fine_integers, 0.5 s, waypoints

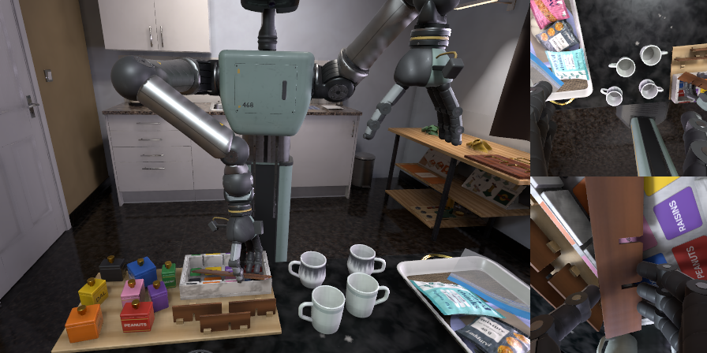R 504 -28 821, 28 10 -95, -92 31 -24, 36, tips 0 -28 144, 23 27 146, 0 27 146, -23 26 146. L 567 292 1205, 0 0 -100, 0 -100 0, 126, tips 0 76 145, 23 -74 147, 0 -74 147, -23 -74 147. Base. Camera 1136 40 1322, -93 -3 -35, -4 100 2
50445,-2783,82057,-16916,22937,-1273,3643,0,-2763,14430,2303,2702,14623,0,2650,14581,-2303,2607,14598,56712,29228,120533,31409,-1,-31,12610,0,7573,14486,2303,-7405,14655,0,-7405,14655,-2303,-7405,14655,0,0,0

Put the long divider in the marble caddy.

50590,-2818,83375,-18818,23552,-57,2046,0,-2163,14325,2303,2317,14557,0,2280,14523,-2303,2312,14602,56724,29249,120521,31424,-2,-15,12610,0,7573,14486,2303,-7405,14655,0,-7405,14655,-2303,-7405,14655,-6,-8,4
